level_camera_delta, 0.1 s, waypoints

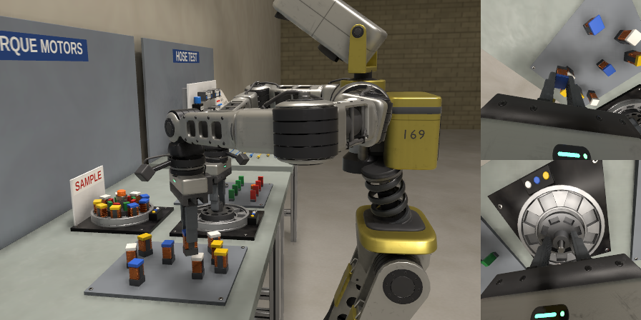R -68 369 1172, 1 100 0, -31 0 -95, 38. L -103 313 810, 0 100 0, -35 0 93, 22. Base. Camera 422, 0 21 98, 100 2 0

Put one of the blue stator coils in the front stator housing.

R500460501501500501483 L515490564500494500478 B500500500
